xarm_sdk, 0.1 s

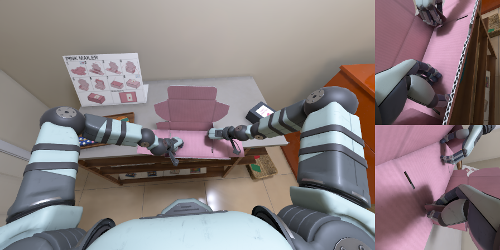R 486 -168 823, 42 -3 -91, 16 99 4, 0, tips 13 32 104, 17 41 104, 3 43 104, -10 44 102. L 426 25 816, -3 2 -100, -78 63 4, 40, tips 13 -13 105, 17 -66 105, 4 -66 105, -10 -66 102. Base. Head -4 56. Camera 123 -5 1495, 56 -4 -83, -7 -100 0
right.set_servo_cartesian([486.1, -168.5, 823.1, 177.3, 24.5, 169.5])
right.set_gripper_position(0)
right.move_thumb(12.7, 31.6, 104.0)
right.move_index(17.2, 40.9, 104.4)
right.move_middle(2.6, 42.9, 104.0)
right.move_ring(-9.8, 44.4, 102.2)
left.set_servo_cartesian([425.8, 25.1, 816.0, 177.8, -0.4, -128.8])
left.set_gripper_position(424)
left.move_thumb(12.5, -13.1, 104.7)
left.move_index(17.4, -65.7, 105.3)
left.move_middle(3.6, -66.1, 105.2)
left.move_ring(-10.4, -66.1, 102.3)
base.move(0.0, 0.0, 0.0)
head.move(-4.0, 55.9)

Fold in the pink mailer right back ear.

right.set_servo_cartesian([487.0, -170.5, 817.6, 177.5, 24.3, 169.4])
right.move_thumb(17.7, 56.4, 92.1)
right.move_index(16.2, 27.4, 97.4)
right.move_middle(4.0, 36.7, 101.2)
right.move_ring(-9.6, 39.8, 100.2)
left.set_servo_cartesian([423.5, 28.3, 807.5, 176.5, -0.4, -128.9])
left.set_gripper_position(429)
left.move_thumb(12.9, -12.8, 104.8)
left.move_index(17.0, -65.9, 105.4)
left.move_middle(3.1, -65.3, 106.2)
left.move_ring(-10.5, -65.9, 102.2)
